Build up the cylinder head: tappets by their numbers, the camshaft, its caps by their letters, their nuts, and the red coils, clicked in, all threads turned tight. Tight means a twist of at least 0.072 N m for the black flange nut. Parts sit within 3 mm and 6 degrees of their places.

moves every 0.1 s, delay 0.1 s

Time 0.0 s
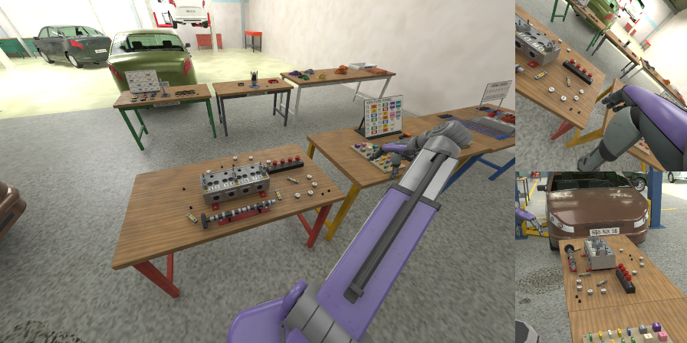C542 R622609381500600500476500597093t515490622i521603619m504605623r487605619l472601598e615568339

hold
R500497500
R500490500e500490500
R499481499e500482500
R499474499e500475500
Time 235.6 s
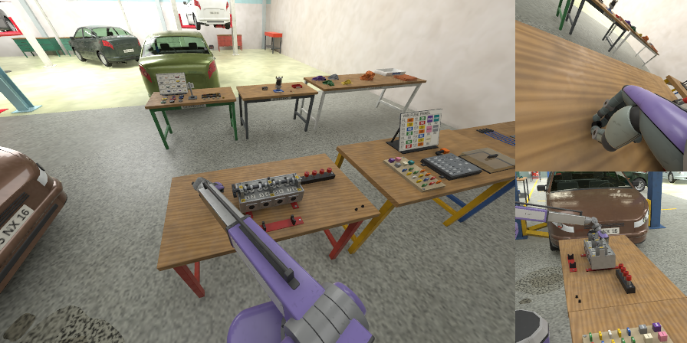C542 R430719440500600500553500585006t516536622i523556621m506557623r492529570l484530560e434662395

R502469499500499500500r500500496l500500498
R505455498500498500500
R509447497500496500500
R514445495500493500500r500500497l500501499
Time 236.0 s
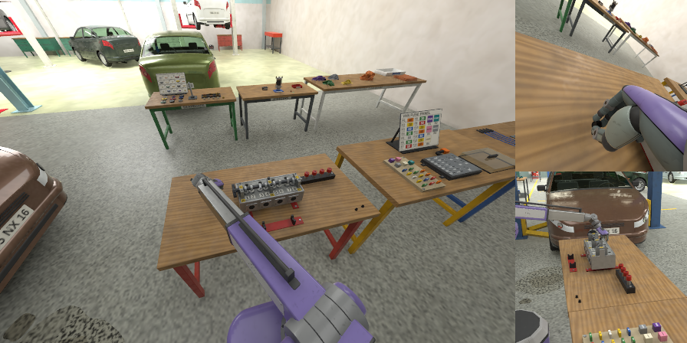C542 R431706440500600500551500586005t515536621i524557621m506557623r492528566l483530557e436648394

R518446494500491500500
R524450492500488500500
R529453490500485499500
R533458489501482499500
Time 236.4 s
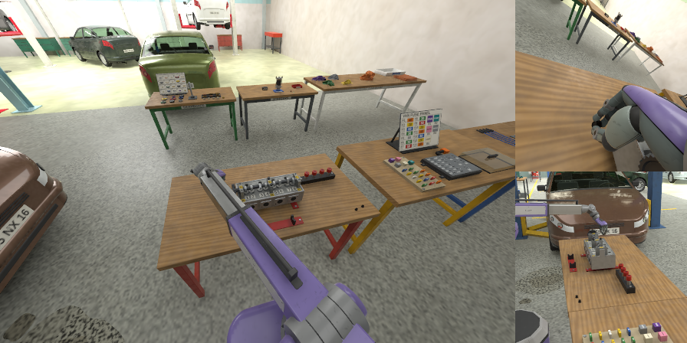C542 R437688438500600500541500591005t515537621i524557621m506557623r492528564l483531556e444635390

R535465488501481500500t500509498m500493497r500501498l501500501
R536472488500481500500t500510496i499496499
R536476488500482500500t500511496m500492496
R536481488500481499500
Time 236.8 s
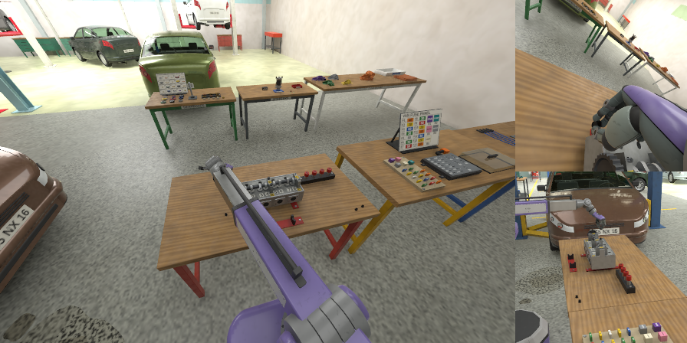C542 R452673433501600500513500599005t515537621i524557621m506557623r492529564l483531556e466621382

R537484488501481499500i499495499
R536490488501481500500
R534496489500483500500
R526505491500487500500
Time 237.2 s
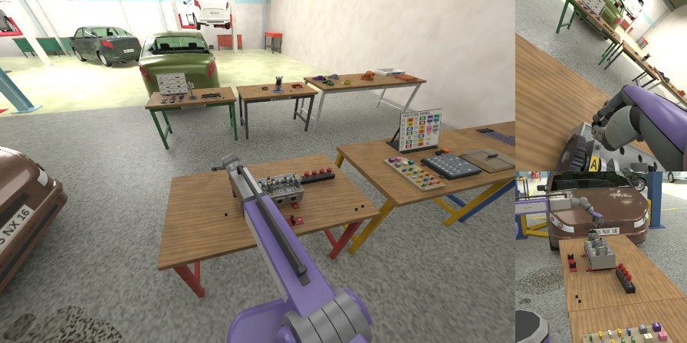C542 R464668429501600502490499600004t515537621i524556622m506556622r492529564l483531556e480618378

R517512494500491500500
R509511497
R504505499t499507498i499499500m500494498
hold
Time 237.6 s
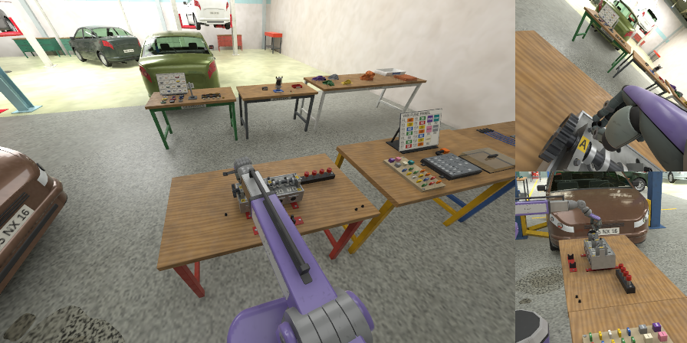C542 R471671427501600502476499597004t515537621i524556621m506556622r492529564l483531556e490621376

R501499499m500494497
hold
R501501499500499499500
R501504498
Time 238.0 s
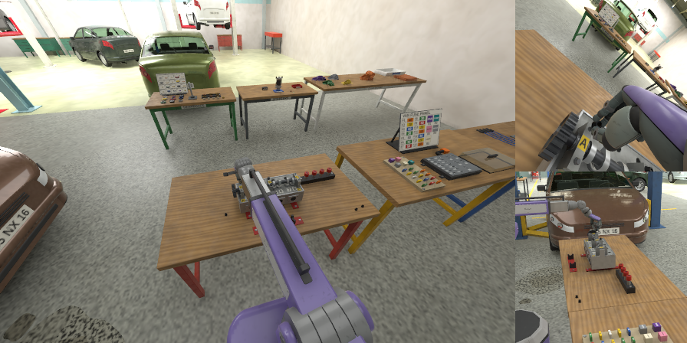C542 R472671427501600502477499597005t514536622i523556622m506556622r492529564l483531556e490621376

R502506498
R502506499
R501505499
R501504499
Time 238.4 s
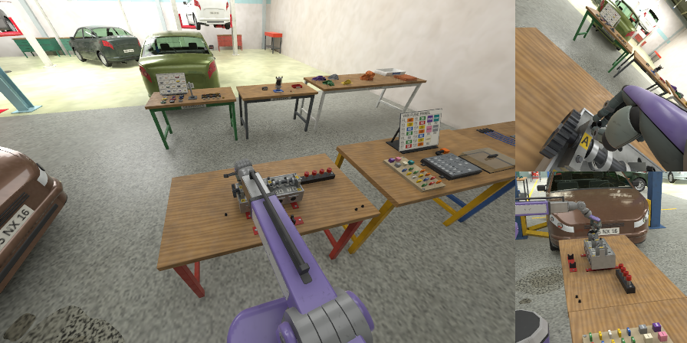C542 R472674426502600502476499597005t514536622i523556622m506556622r492529564l483531556e490623376

R501503499
hold
Rt501509497i500496499m500493497
hold
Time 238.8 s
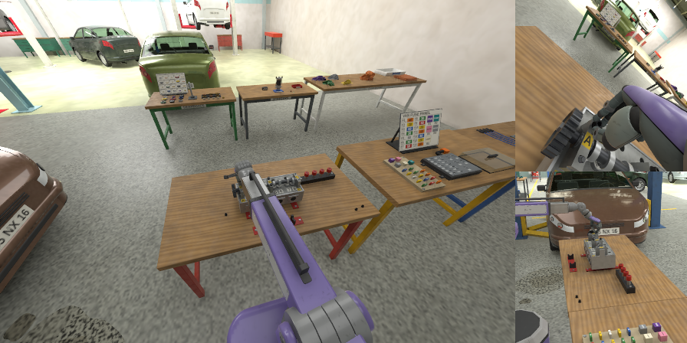C542 R472675426502600502476499597005t514536622i524556621m506557622r492529564l483531556e490624375

hold
R501499499500498500500t500504499i499499500m500496499r500500499
Rt499500500i499501500m499500500r500500501l501500500
Rt500499500r499500500l500500499
R503499500500502501500i500501500m500501499r500500499l499500500
R511499502499502501500t500499499i500501500r500500499l500500501
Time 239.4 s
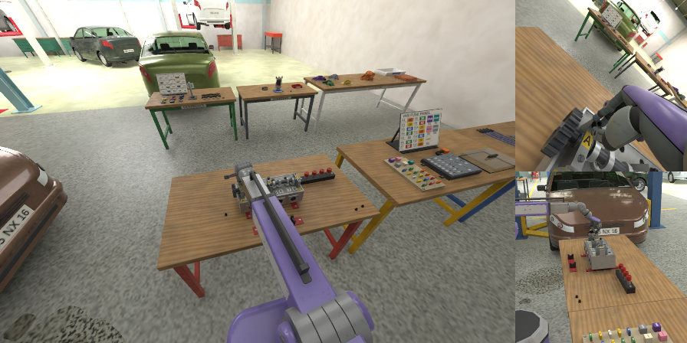C542 R472675426502600502474499597007t514535622i523557622m506558623r492529565l483531556e491624376

R519499505498501501500t500499500i500502501m501501500l500500501
R516499509499500501500t500495500i499504501m500505500r500500501
R504500510t500494500i499507500m500507500r500501507l501499505
R483500504i500506500m500506500r500501506l500499508
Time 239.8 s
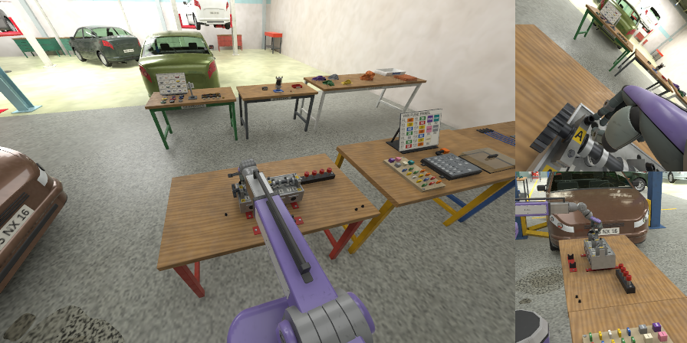C542 R476675428501600500476500597011t514534622i523560622m506559623r492529564l483531556e495624378

R469499494l500500506
R477499481r499501503l499501508
R496499474t505504500m500501500r499501503l500502506
R521499482r499501503l500501506
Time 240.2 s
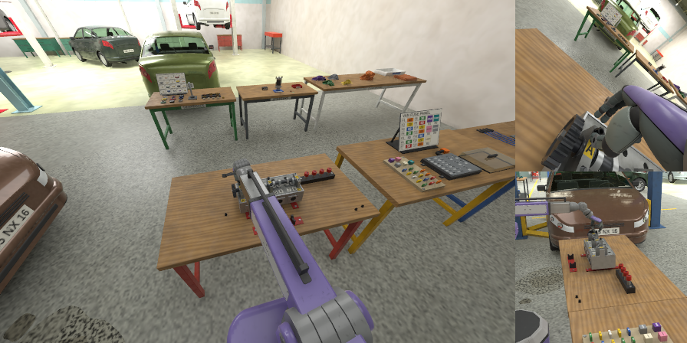C542 R468676425501600500476500597023t514528622i523566622m506565622r492530572l482531565e488624374

R535498498t501501500r500501503
R526499517m499492498r500501503l500501502
R508499528i498493500m500494499r500500502l500501502
R481499519i499494500m500499500r500500502l500501502
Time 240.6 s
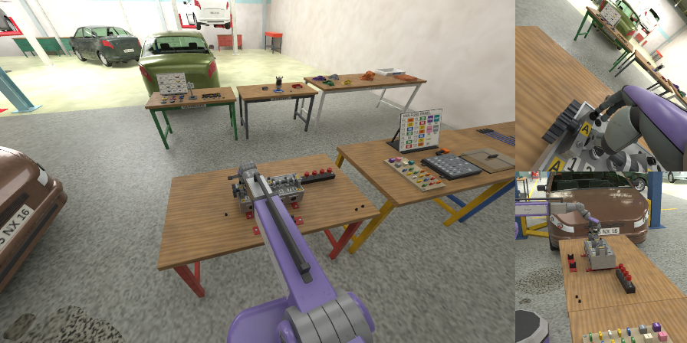C542 R477675426500600500475500597023t515529622i524569623m506566623r491532577l482532569e495624378

R468500500i500498500
R478499479
R497499469i500501500
R521499480
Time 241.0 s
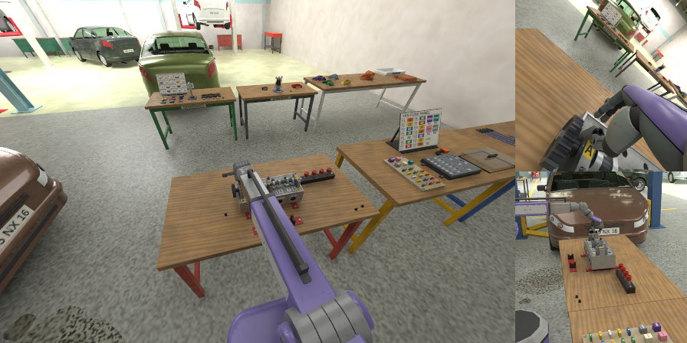C542 R468676425501600500476500597023t514527622i524565623m506566623r491531578l482532570e488624374

R534499499
R526500519m499490498
R508500529i498494499m500493498
R482499519i499494499m500498500
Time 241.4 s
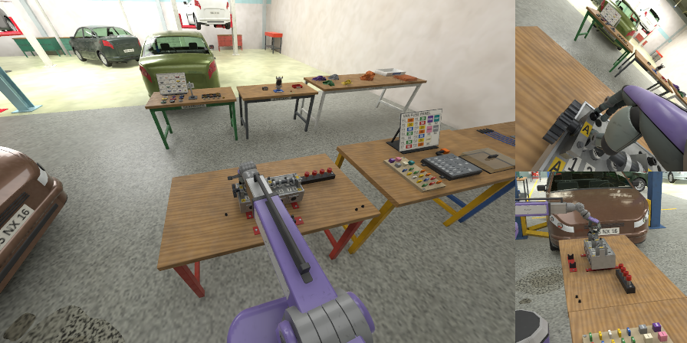C542 R477676427500600500475500597023t515529622i524569623m506566623r491531578l482532570e495624378

R468499500i500498500m500501500
R478499478m500501500
R497499470t507505500i500501500
R522499480
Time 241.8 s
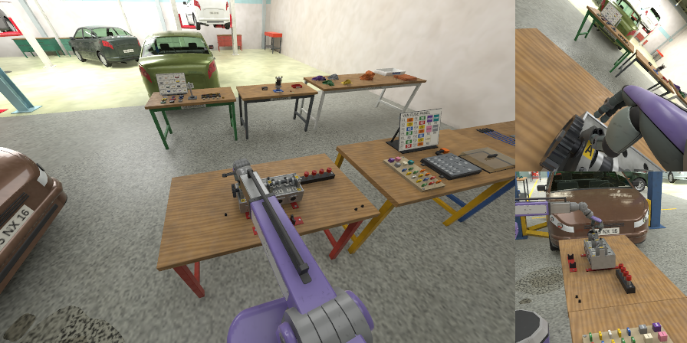C542 R468676425501600500476500597023t514528622i524565623m506566623r491531578l482532570e488624374

R534499499t501501500
R525500519m499490498
R508500529i498494499m499492498
R482499520i498493499m500498500
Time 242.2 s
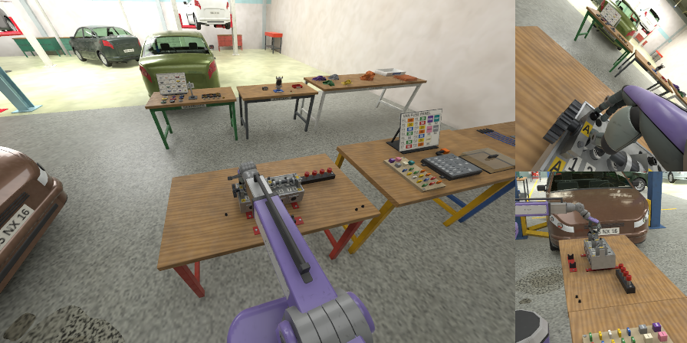C542 R477676427500600500475500597023t515529622i524569623m507566623r491531578l482532570e495624378

R468499500i500498500m500501500
R478499478
R497499469
R522499479
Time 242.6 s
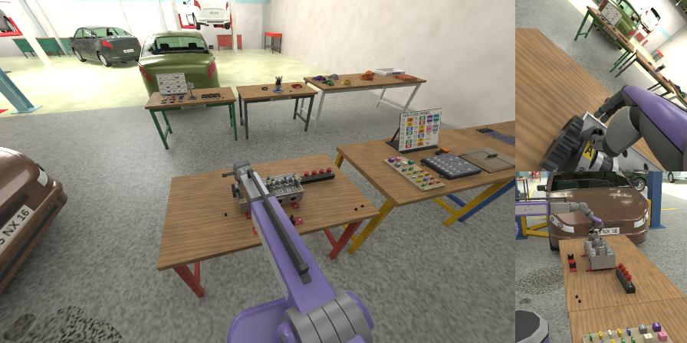C542 R468676425501600500476500597023t514527622i524566623m506566623r491531578l482532570e488624374

R534499499
R525500519m499490498
R508500529m499492498
R482499519i498494499m500498500
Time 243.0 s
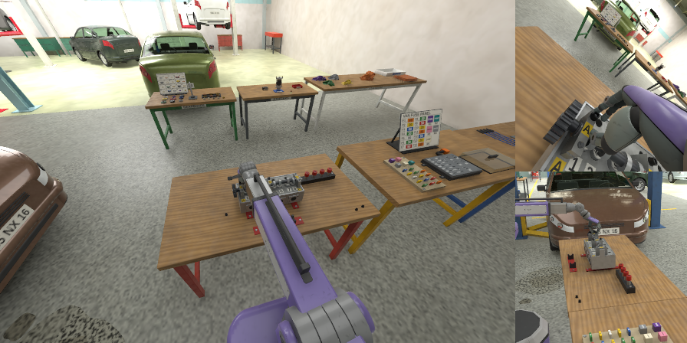C542 R477676427500600500475500597023t515529622i525568623m506566623r491531578l482532570e495624378

R468499500i499499500
R478499479m500501500
R497499469m500501500
R522499480
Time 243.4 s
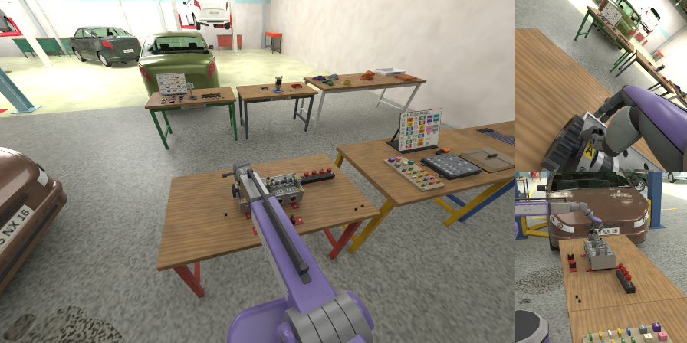C542 R468676425501600500476500597023t514528622i523566623m506566623r491531578l482532570e488624374

R534499500
R526500519m499490498
R508499529m499492498
R482499519i499494499m500498500
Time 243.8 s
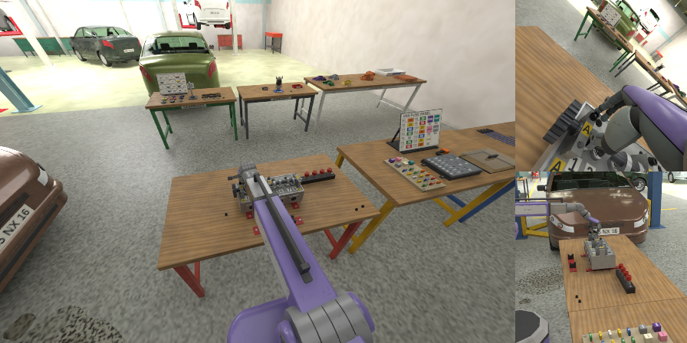C542 R477676427500600500475500597023t515529622i524568623m506566623r491531578l482532570e495624378

R468499500i500499500
R478499479m500501500
R496499469m500501500
R522499479
